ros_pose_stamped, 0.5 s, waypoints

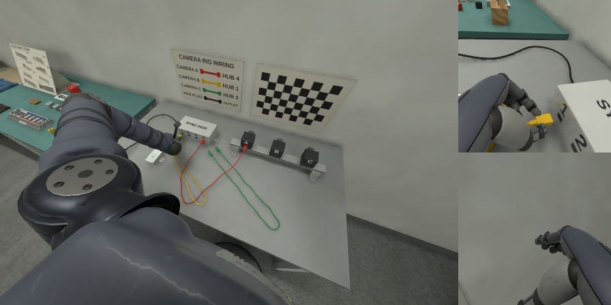R 499 -329 455, 76 47 -45, 64 -66 39, 96, tips 15 -12 123, 21 106 124, 4 106 125, -13 107 122, -28 104 102. L 440 624 44, 68 18 -71, 24 -97 -2, 4, tips 15 -32 124, 16 -58 125, 7 -45 62, -10 -43 55, -22 -42 51. Base. Head 34 53. Camera 112 42 694, 50 34 -80, 56 -83 0
right_pose: {position: {x: 0.4991, y: -0.3288, z: 0.4554}, orientation: {x: -0.745, y: -0.413, z: -0.523, w: 0.027}}
right_gripper: {position: 0.0960}
right_thumb: {thumb_x: 0.0149, thumb_y: -0.0120, thumb_z: 0.1231}
right_index: {index_x: 0.0211, index_y: 0.1056, index_z: 0.1242}
right_middle: {middle_x: 0.0039, middle_y: 0.1063, middle_z: 0.1253}
right_ring: {ring_x: -0.0125, ring_y: 0.1067, ring_z: 0.1216}
right_little: {little_x: -0.0281, little_y: 0.1044, little_z: 0.1022}
left_pose: {position: {x: 0.4395, y: 0.6238, z: 0.0435}, orientation: {x: -0.918, y: -0.107, z: -0.377, w: 0.057}}
left_gripper: {position: 0.0043}
left_thumb: {thumb_x: 0.0152, thumb_y: -0.0323, thumb_z: 0.1241}
left_index: {index_x: 0.0158, index_y: -0.0578, index_z: 0.1251}
left_middle: {middle_x: 0.0068, middle_y: -0.0454, middle_z: 0.0625}
left_ring: {ring_x: -0.0101, ring_y: -0.0432, ring_z: 0.0554}
left_little: {little_x: -0.0219, little_y: -0.0419, little_z: 0.0511}
base: {forward: 0.0000, left: 0.0000, turn_left: 0.000}
head: {pan: 0.598, tilt: 0.927}

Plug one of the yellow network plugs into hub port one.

right_pose: {position: {x: 0.4983, y: -0.3299, z: 0.4557}, orientation: {x: -0.745, y: -0.413, z: -0.523, w: 0.027}}
left_pose: {position: {x: 0.4496, y: 0.6256, z: 0.0431}, orientation: {x: -0.918, y: -0.107, z: -0.377, w: 0.057}}
left_gripper: {position: 0.0000}
left_thumb: {thumb_x: 0.0170, thumb_y: -0.0478, thumb_z: 0.1193}
left_index: {index_x: 0.0186, index_y: -0.0419, index_z: 0.1191}
left_middle: {middle_x: 0.0067, middle_y: -0.0449, middle_z: 0.0627}
left_ring: {ring_x: -0.0104, ring_y: -0.0427, ring_z: 0.0556}
left_little: {little_x: -0.0212, little_y: -0.0410, little_z: 0.0518}
head: {pan: 0.597, tilt: 0.926}
